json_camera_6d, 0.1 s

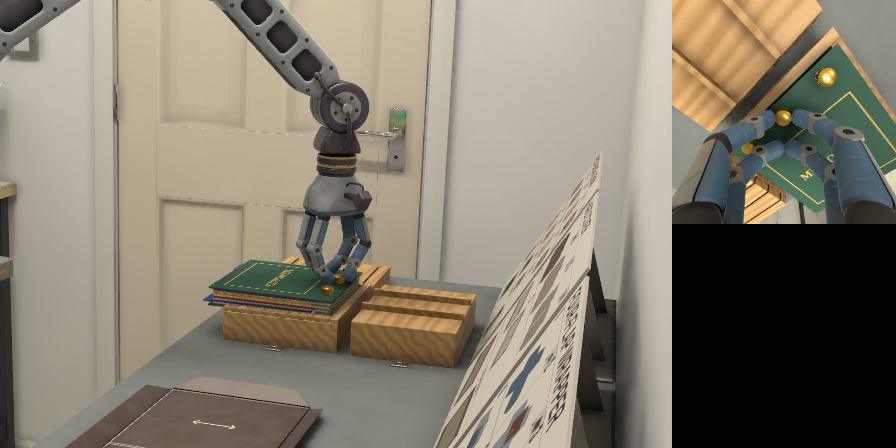R -5 70 1564, -4 98 21, -85 8 -52, 16, tips 18 -16 147, 18 16 147, -18 8 143, -18 -8 143. Camera 1304, 4 -98 -21
{"arm": {"position": [-0.005, 0.070, 1.564], "rotation": [0.525, 0.197, -0.828, -0.850, 0.076, -0.521], "gripper": 0.016, "thumb": [0.018, -0.016, 0.147], "index": [0.018, 0.016, 0.147], "middle": [-0.018, 0.008, 0.143], "ring": [-0.018, -0.008, 0.143]}}

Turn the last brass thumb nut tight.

{"arm": {"position": [-0.011, 0.069, 1.557], "rotation": [0.855, 0.140, -0.500, -0.517, 0.156, -0.841], "gripper": 0.021, "thumb": [0.018, -0.019, 0.147], "index": [0.018, 0.019, 0.147], "middle": [-0.018, 0.010, 0.143], "ring": [-0.018, -0.011, 0.143]}}
